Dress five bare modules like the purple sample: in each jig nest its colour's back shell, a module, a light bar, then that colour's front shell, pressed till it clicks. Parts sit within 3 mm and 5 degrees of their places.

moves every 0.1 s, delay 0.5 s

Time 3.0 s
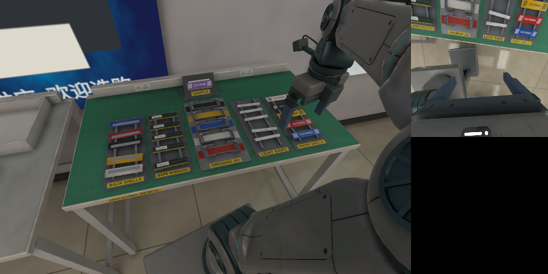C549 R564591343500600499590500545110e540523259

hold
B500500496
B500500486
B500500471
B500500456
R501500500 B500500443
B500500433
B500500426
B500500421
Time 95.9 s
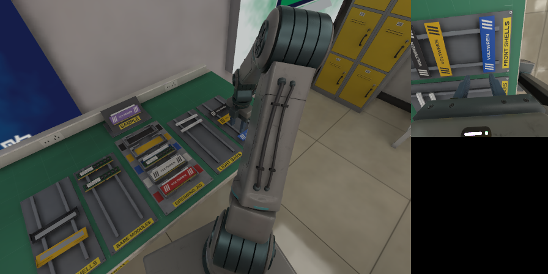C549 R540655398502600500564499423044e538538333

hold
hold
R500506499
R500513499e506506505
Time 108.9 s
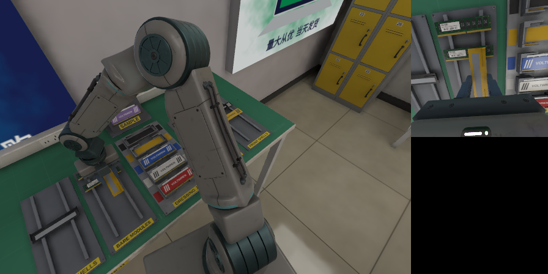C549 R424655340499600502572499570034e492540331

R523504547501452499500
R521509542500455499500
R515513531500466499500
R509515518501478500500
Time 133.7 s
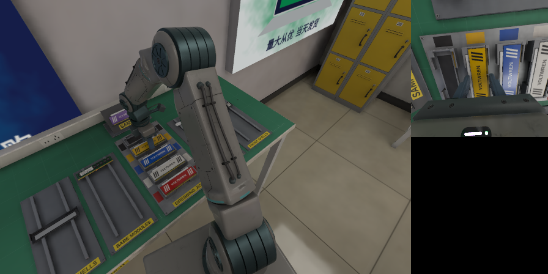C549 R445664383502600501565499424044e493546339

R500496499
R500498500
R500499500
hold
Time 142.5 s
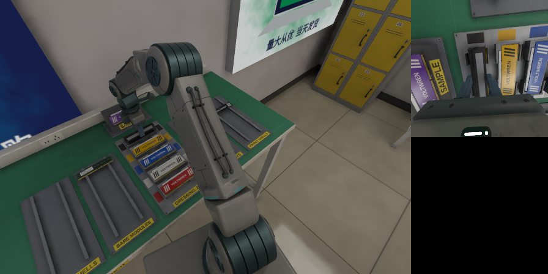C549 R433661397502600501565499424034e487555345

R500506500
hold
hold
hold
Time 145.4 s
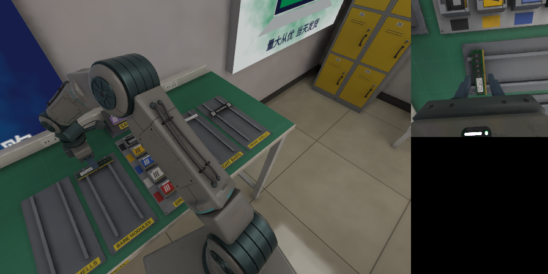C549 R398660356502600501565500424041e467554328

R500504500
R500510500
R501514500
R501514500
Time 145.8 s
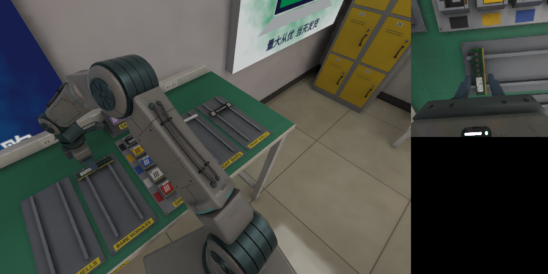C549 R398660356502600501565500424041e466554328

R500509500
R500505500
hold
hold
R500500500500500500480
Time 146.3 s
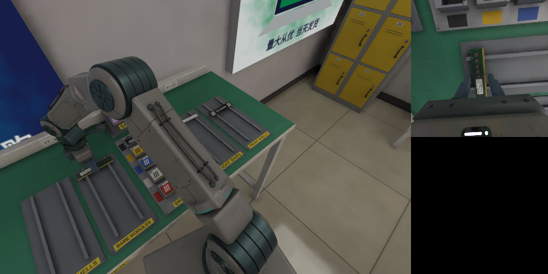C549 R398664356502600501565500424041e465555329

hold
hold
hold
R500498500
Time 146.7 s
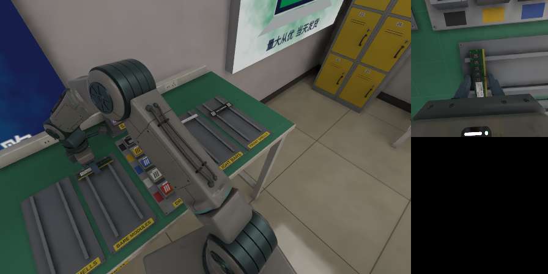C549 R398666356502600501565500424041e465557329

R500492500
R502484501
R508477509
R517474518500500499500
R528480530
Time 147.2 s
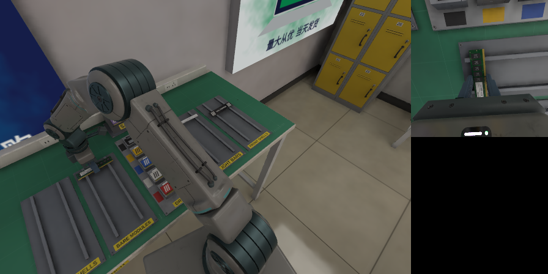C549 R398666356502600501565500424030e464557329

R535488538501500499500
R539496543e524496516
R540499544501500499500e523499517
R540500544501500498500e522501517
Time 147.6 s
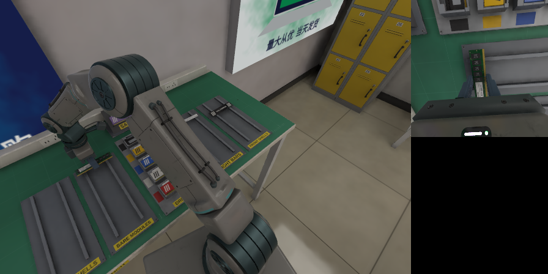C549 R400660358502600502565500424030e467554329

R539501543
R537504540501501499500
R535509537501501499500
R526513527
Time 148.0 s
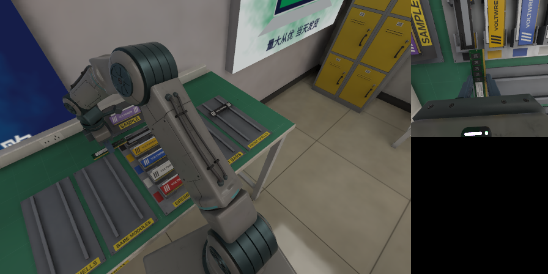C549 R414655373503600502565500424030e475550332

R515515517501500499500
R506511507
hold
hold
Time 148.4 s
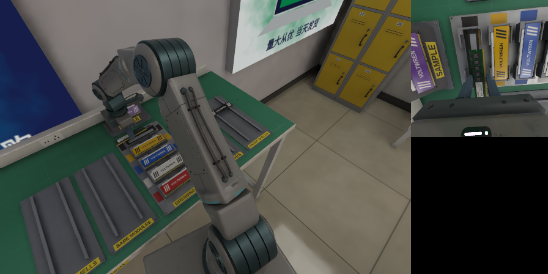C549 R429656389505600503565499424030e483551339

hold
R500500500
R500502500
R500507501
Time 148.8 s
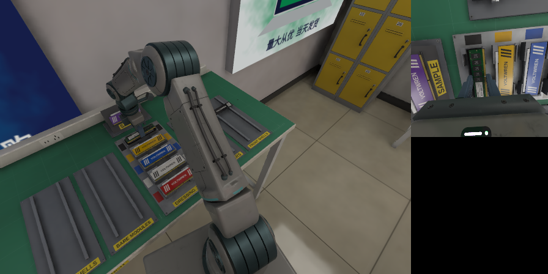C549 R435661396506600504565499424030e485554343

R500509501
R499506500
R499503499499501501500
R499502499498501503500
R500503500498500504500
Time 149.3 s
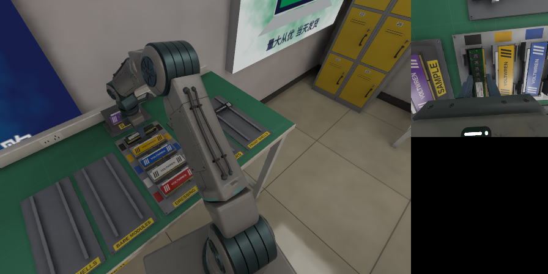C549 R435661396506600504565499424030e485554343

R500504500
R501503500499500501500
hold
hold
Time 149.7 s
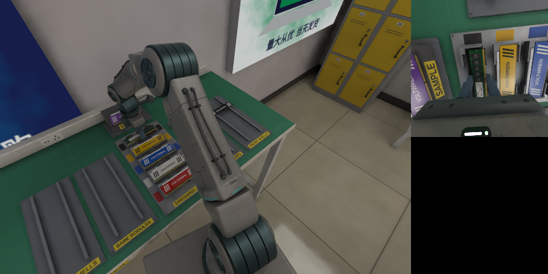C549 R435664396505600503564499423030e485555344

R500500500
hold
R500500500500500500510
R500500500500500500507
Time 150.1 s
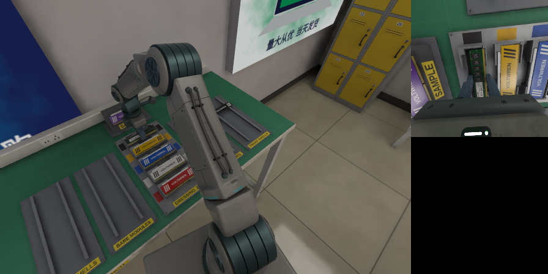C549 R435665396502600501564500423030e487556346

hold
hold
R500498500
R500491500
R502483501
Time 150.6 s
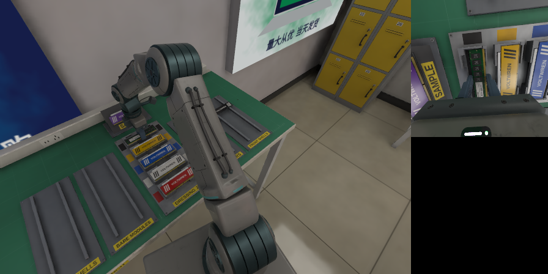C549 R435665396502600501564500423035e486556346

R512477505
R524478512500501500485e520488499
R537484519e526490503
R546492523499502500500e528494506
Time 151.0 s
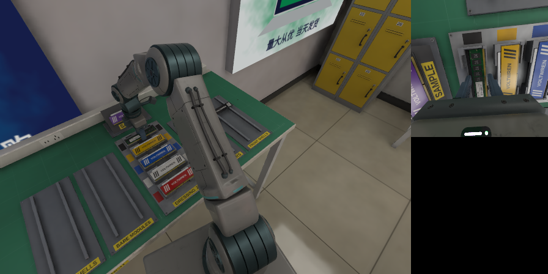C549 R435665396502600501564500423037e486556346

R550497525e527497507
R551499526500502500500e527499507
R551500526
R551501526500502500500
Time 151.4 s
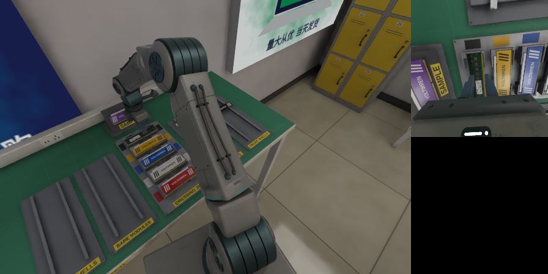C549 R439657398502600501564500423022e491552344

R548503525
R544507522500502500500
R532512516
R520513510
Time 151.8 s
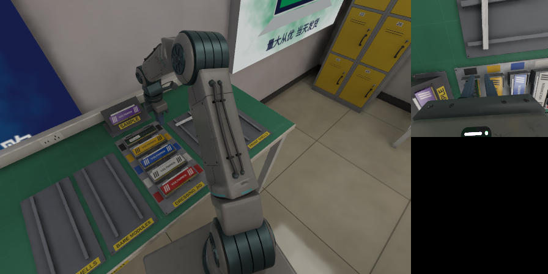C549 R458655407502600500562499422022e501550347

R509510505500501500500
hold
hold
hold
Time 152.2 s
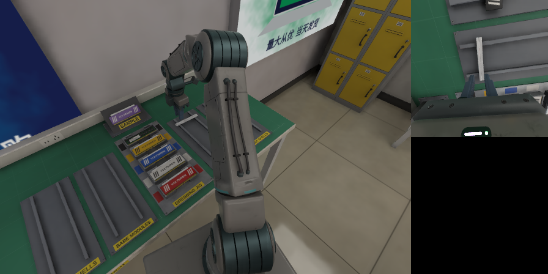C549 R479657418502600500560499420022e512552351

hold
R500505500
R500509500500500499500
R500512500
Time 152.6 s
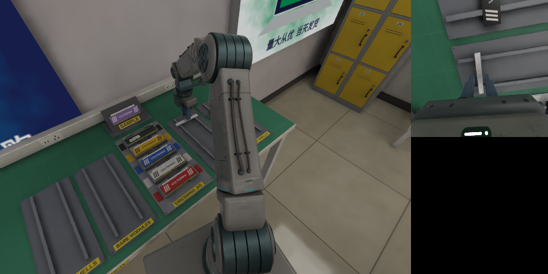C549 R482660420501600500559499419022e513554352

R499511500
hold
R500503500
hold
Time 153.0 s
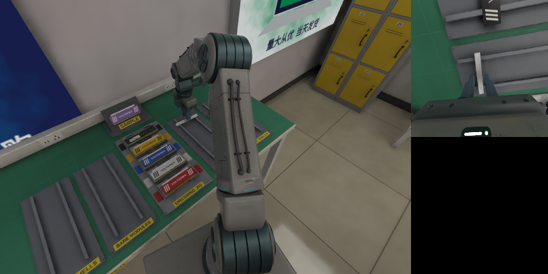C549 R482661420502600500559499419022e513554352

R500500500500500500485
hold
hold
hold
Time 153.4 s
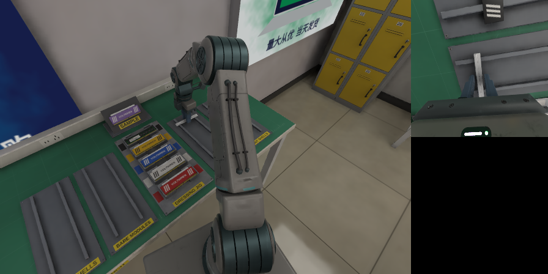C549 R482665420502600500559499419022e512556354

R500496500
R500488500
R494481497501499500500e502491494
R483476493
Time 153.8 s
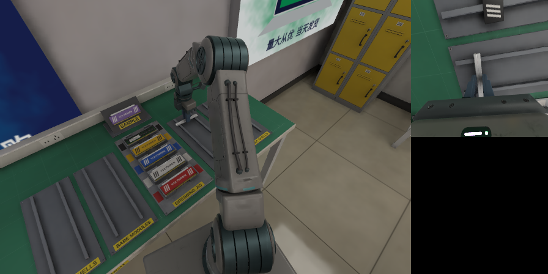C549 R482665420502600500559499419013e512556354

R468480487501498499500
R454486483501498498500
R447495480
R445498480501499499500
R446500479501498499500
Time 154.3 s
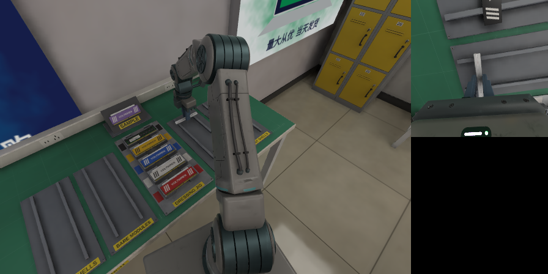C549 R482661419502600500560499420013e512554352

R446500479501498499500e471506495
R447502479501498499500e471508496
R449504481e471510496
R458509484501498499500e473511497
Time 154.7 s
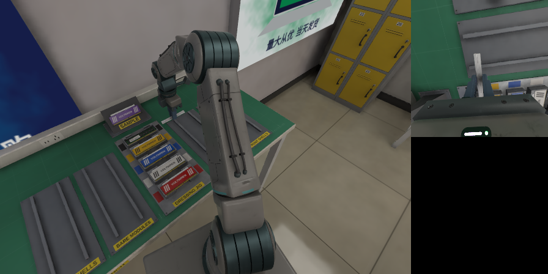C549 R466655413504600502561499421013e504551348

R471513489e479512499
R485512495501499499500e487509501
R494506498
hold
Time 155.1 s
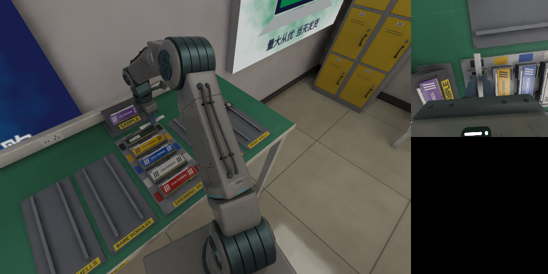C549 R444655405506600504563499422013e492553346

hold
hold
hold
hold
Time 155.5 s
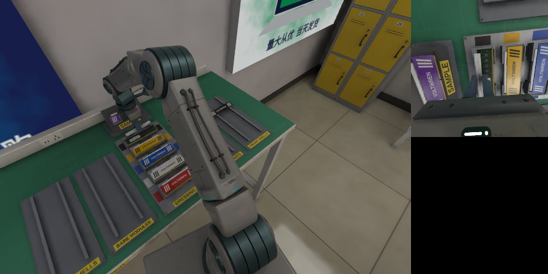C549 R431659401507600505565499424013e483557345

R500504500
R500507500
R499508500
R499505499
R499504499499500501500
R500505500498500502500
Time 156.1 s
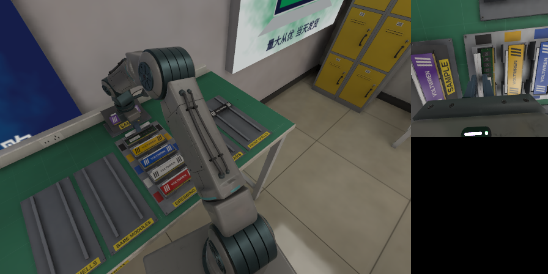C549 R431660400507600505565499424013e483558345

R500505501497500504500
R500503501497500504500
R501501501498500503500
hold
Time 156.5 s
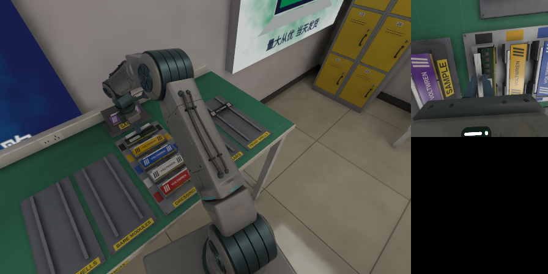C549 R430662400507600505565499424013e482559346

R500500500
hold
hold
R500500500500500500510
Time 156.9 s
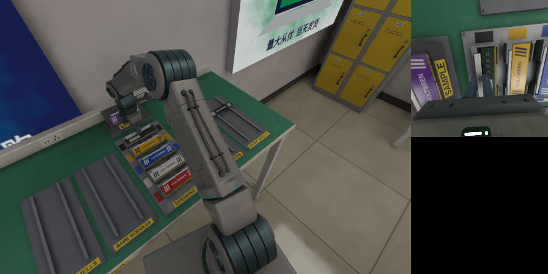C549 R430664400503600502565499424013e484560348

R500500500500500500507
hold
hold
R500496500
R500490500
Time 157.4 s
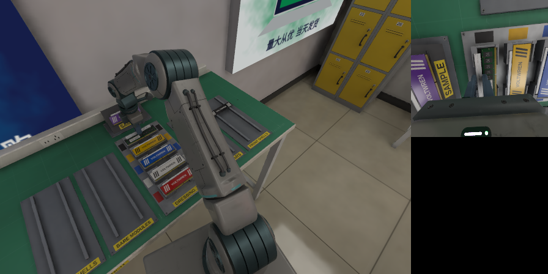C549 R430664400502600501565499424013e484560348

R507483503
R518479507
R533481514500500500524
R544487518
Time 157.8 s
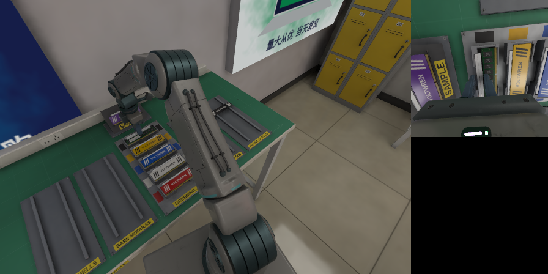C549 R430664400502600501565499424020e484560348

R551495522
R553499523e532496508
R553500523
R553499523
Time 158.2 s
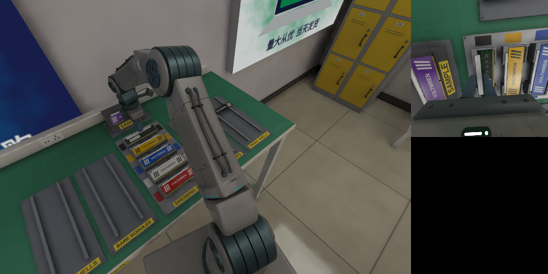C549 R433659402502600501565500424020e487557347

R553499522
R553500522
R554501523
R553500523
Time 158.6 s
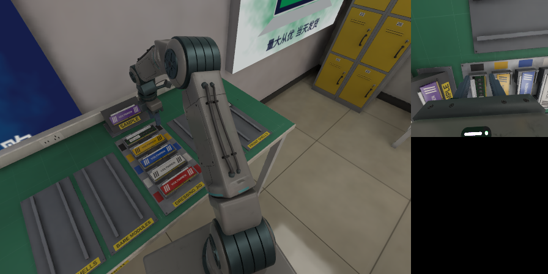C549 R452655409502600501565499424044e498553348

R553500523e529507508
R553500522
R554501522
R553500523
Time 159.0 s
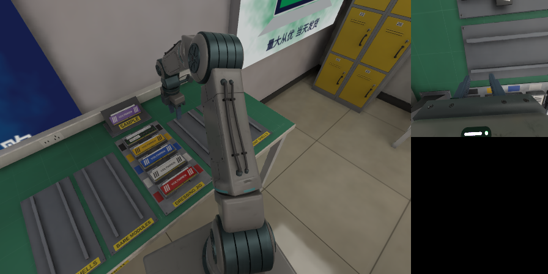C549 R476655419502600501565499424044e512553351

R551501522
R550505521
R541509517
R528513512
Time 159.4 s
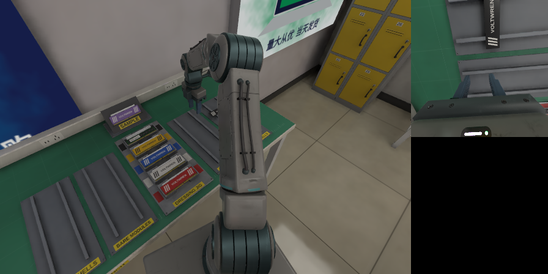C549 R495655427502600500565499424044e520555354

R514512506500500500500
R506507503
hold
hold
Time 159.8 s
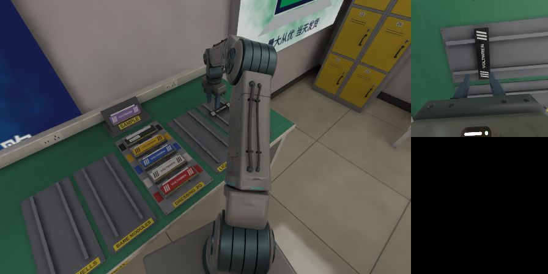C549 R515656436502600500565499424044e529560357

hold
R500506499
R500513499
R500515499
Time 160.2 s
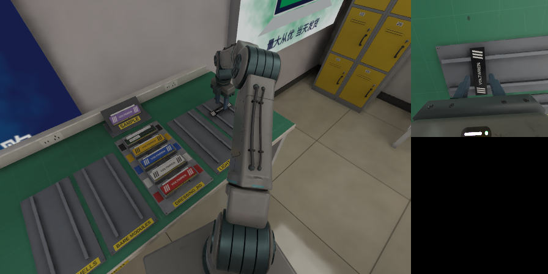C549 R523660439502600500565498424044e532565359

R500512500
hold
R500503500
hold
R500500500500500500481
